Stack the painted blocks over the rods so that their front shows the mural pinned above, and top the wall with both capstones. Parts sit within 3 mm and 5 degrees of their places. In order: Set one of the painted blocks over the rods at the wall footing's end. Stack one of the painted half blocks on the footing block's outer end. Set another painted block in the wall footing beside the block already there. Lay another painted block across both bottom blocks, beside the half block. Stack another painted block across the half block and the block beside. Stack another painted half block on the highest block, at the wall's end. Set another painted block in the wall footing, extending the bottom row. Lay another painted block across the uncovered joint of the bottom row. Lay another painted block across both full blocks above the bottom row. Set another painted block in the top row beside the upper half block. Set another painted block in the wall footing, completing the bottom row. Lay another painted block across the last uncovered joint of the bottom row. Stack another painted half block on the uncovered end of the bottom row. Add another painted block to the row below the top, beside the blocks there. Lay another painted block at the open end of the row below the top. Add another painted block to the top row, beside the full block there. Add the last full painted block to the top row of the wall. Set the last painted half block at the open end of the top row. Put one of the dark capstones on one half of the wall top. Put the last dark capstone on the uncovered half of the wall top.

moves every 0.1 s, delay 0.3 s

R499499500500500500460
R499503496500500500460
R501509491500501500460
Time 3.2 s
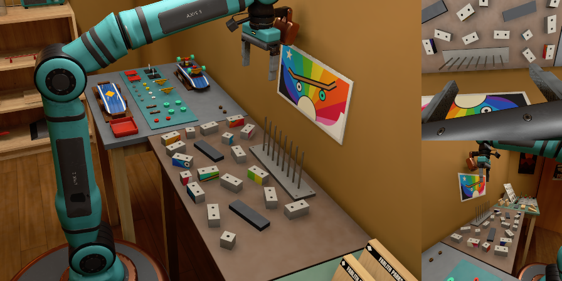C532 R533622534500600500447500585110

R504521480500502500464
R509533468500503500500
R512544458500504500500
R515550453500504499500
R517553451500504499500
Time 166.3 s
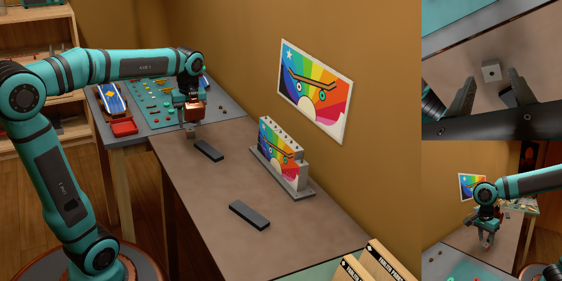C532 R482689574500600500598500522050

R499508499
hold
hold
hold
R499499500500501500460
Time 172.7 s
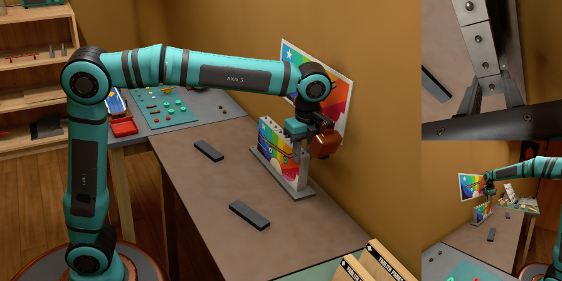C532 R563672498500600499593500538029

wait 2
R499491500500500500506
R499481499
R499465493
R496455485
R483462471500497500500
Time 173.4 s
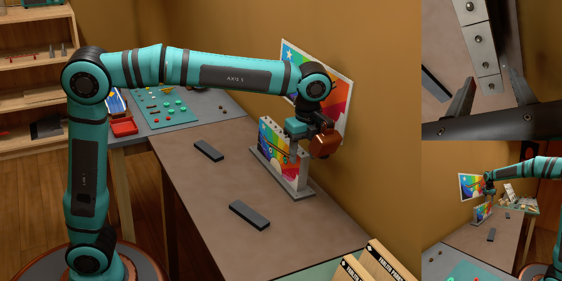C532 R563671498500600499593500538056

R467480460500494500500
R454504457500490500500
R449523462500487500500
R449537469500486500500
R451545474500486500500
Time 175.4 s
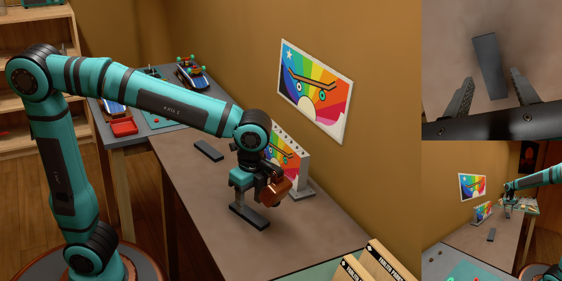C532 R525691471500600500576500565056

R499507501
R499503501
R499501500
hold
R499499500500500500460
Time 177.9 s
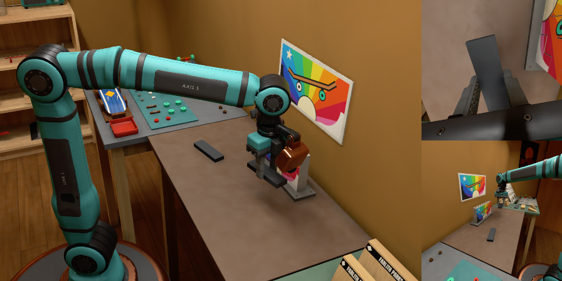C532 R538672487500600500583500555036

R534486537500511500500
R525495526501508499500
R515500517
R507501508
R502500503500501500500
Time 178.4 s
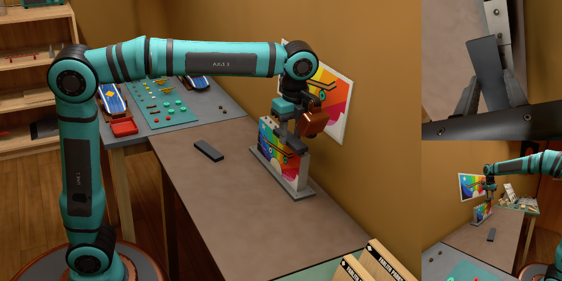C532 R555660505499600499592501540036

hold
hold
hold
R499504501
R499508500
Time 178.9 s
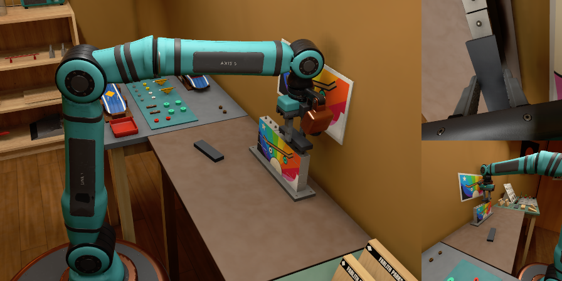C532 R559661508500600500593500537036

R499510500
R498508500
R498506500
R498505501
hold
R499500500500500499520
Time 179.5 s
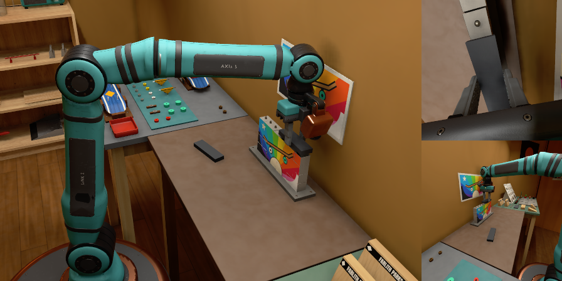C532 R559664508500600500593500537036

hold
hold
hold
hold
hold
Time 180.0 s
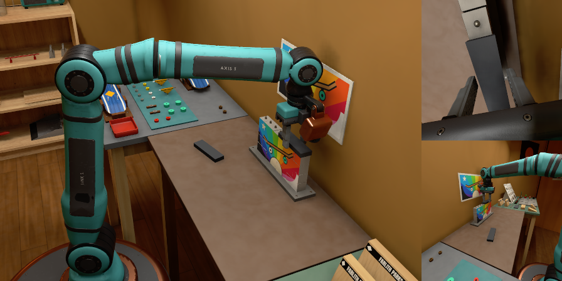C532 R559666508500600500593500537055

R498491501
R497481504
R488471516
R476467529
R460476539500499500500
R447490541500498500500
R439507539500496500500
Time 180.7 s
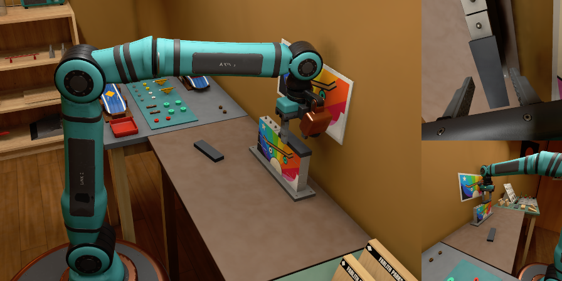C532 R558661510500600500593500537056

R437518536500494500500
R438527533500493501500
R440533531501492501500
R442539530501492501500
R443542529501491500500
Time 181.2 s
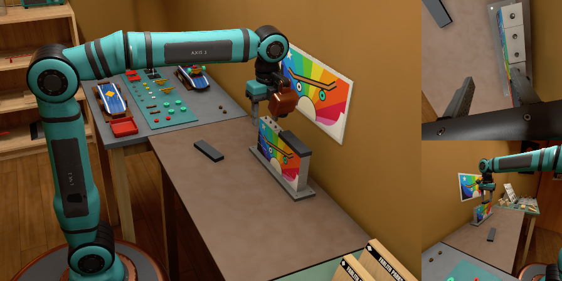C532 R536658527501600499591500541056

R447544529500492500500
R451543528500492500500
R459539525501493501500
R467533521501494501500
R477524515
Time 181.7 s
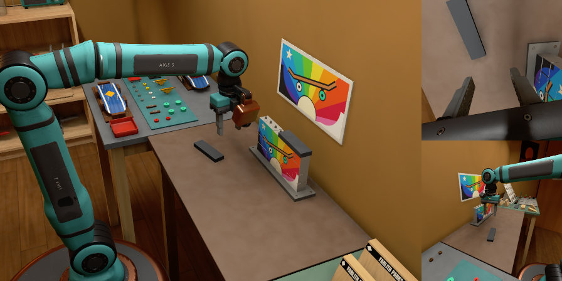C532 R512675540501600499585500552056

R486516510501498500500
R493508505
R497503502500499500500
hold
R499499500
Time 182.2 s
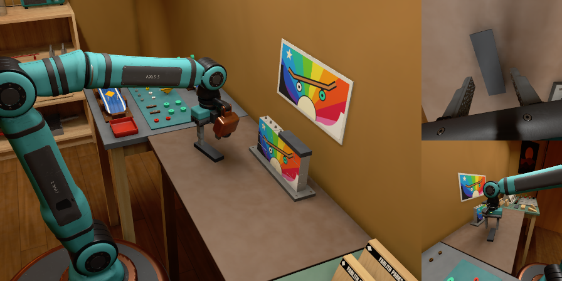C532 R498689549500600500581500558056

hold
hold
hold
R500499499
R500499498
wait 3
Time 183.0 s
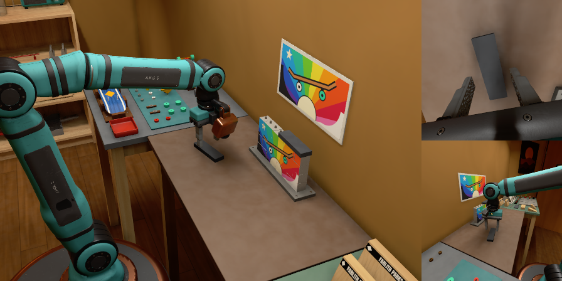C532 R498690549500600500581500559056

R499509500
R499518500
R499523499
R499520499
R499514499
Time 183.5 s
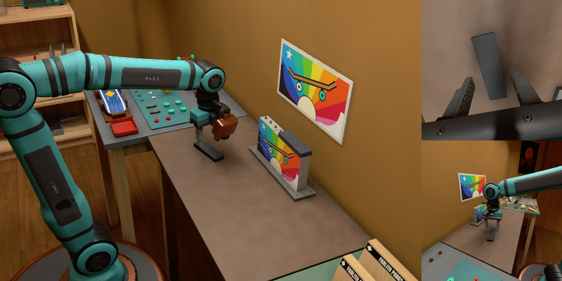C532 R498691549500600500581500559056

R499508500
hold
hold
R500499499
R500499499500500500460
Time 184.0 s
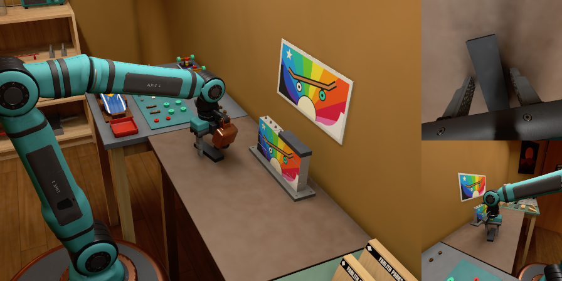C532 R498699549500600500581500559056

R500499499500500500460
R499499500500500500460
R499499500500500500465
hold
hold
hold
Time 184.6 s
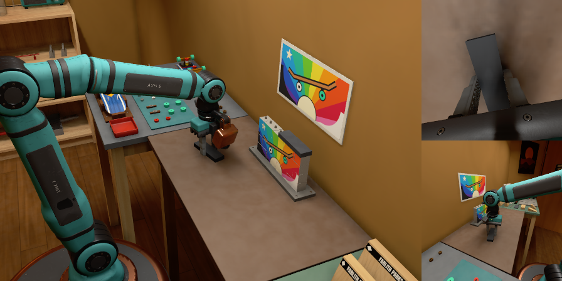C532 R498699549500600500581500559036

hold
R500492499
R503483497
R511468494501501499500
R520456491500503500500
R529447488500504500500
R535444487500505500500
R540444486500506500500
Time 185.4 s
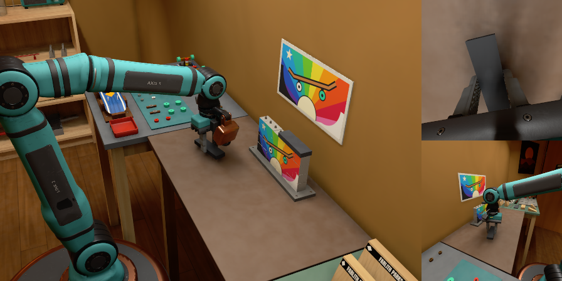C532 R499694548500600500581500559036

R543446486500506500500
R548451486500507500500
R552458486500508500500
R556469487499509500500
R557480489499509499500
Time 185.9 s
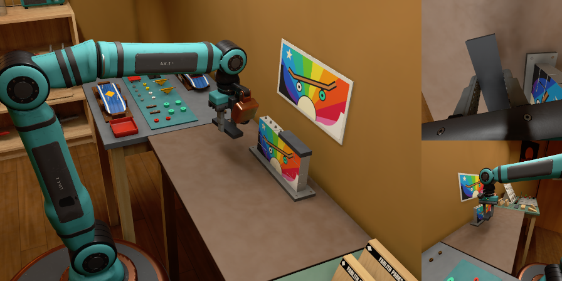C532 R515671543500600500585500553036

R552492491500508499500
R542501493500506499500
R529505496500504500500
R518506498500503500500
hold
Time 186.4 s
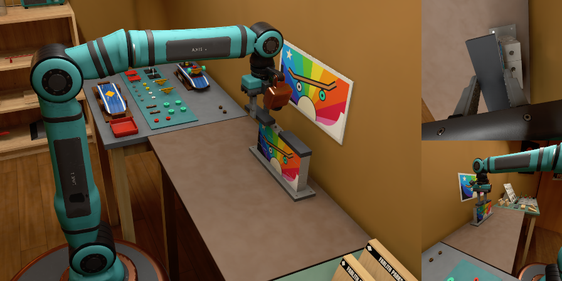C532 R539658538500600500591500542036

R502501500
hold
hold
hold
hold
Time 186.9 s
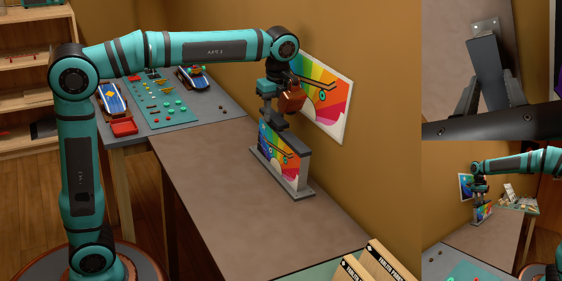C532 R547661537500600500593500537036

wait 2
R498504501
R498509501
R498511501
R498509501
R499506500
R499504500
R499503500
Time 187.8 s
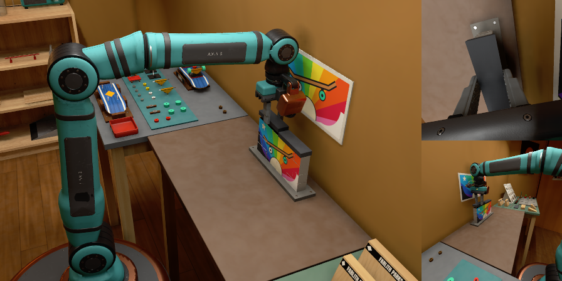C532 R547664537500600500593500537036

R499500500500500499520
hold
hold
hold
hold
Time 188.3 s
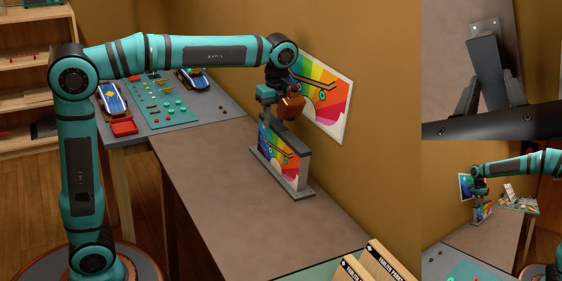C532 R547666537500600500593500537037

hold
R498492500
R498483499
R493468497
R485456494
R471454489
R459459484
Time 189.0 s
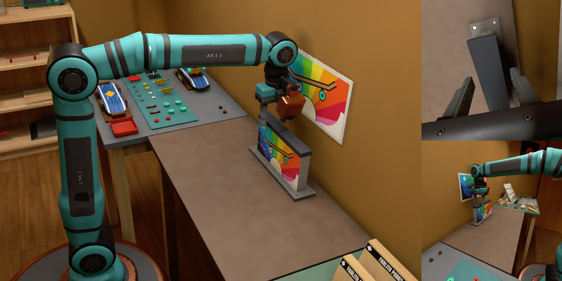C532 R547664537500600500593500537056

R455471482
R459481483
R469490488
R479495492
R488498496
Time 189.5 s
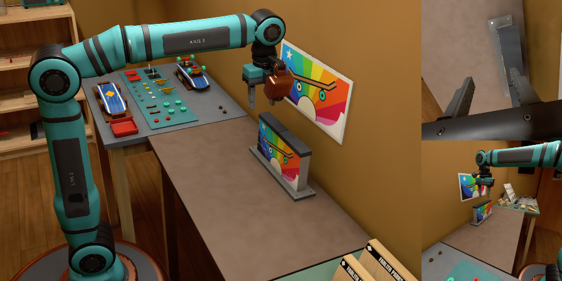C532 R535647532501600500593499537056

hold
hold
hold
hold
hold
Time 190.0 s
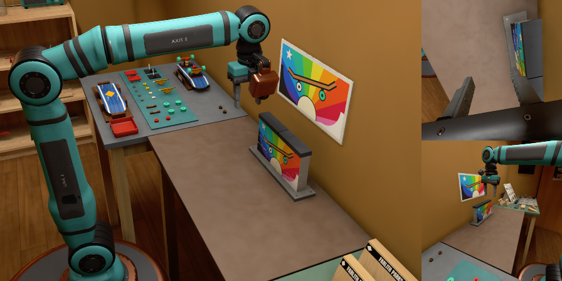C532 R526645529501600500593499537056

hold
hold
hold
hold
hold
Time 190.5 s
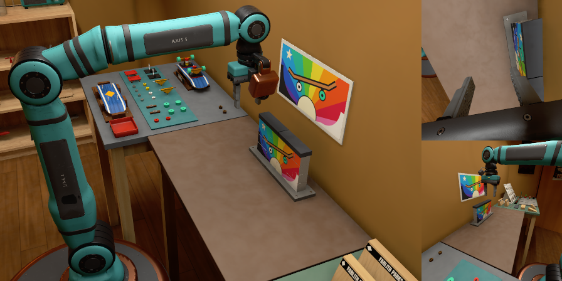C532 R526645529500600500593500537056

hold
hold
hold
hold
hold
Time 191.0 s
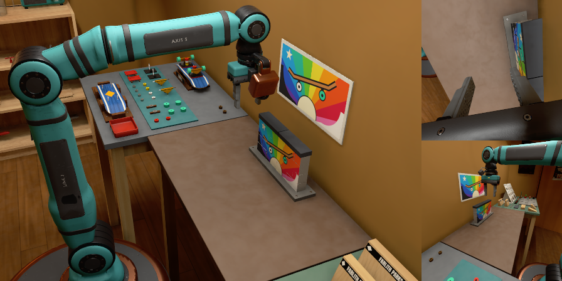C532 R526645529500600500593500537056

done
